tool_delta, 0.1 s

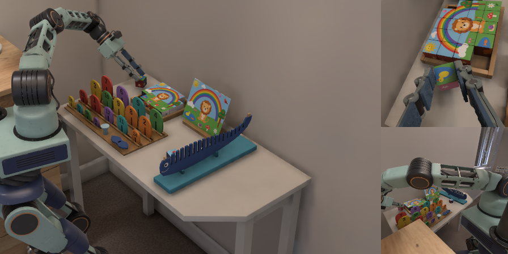R -198 1226 2234, 69 67 -27, -36 0 -93, 35. Base. Camera 1312, 1 55 83, 100 -1 0

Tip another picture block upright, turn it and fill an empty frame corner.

R487501513500500500490
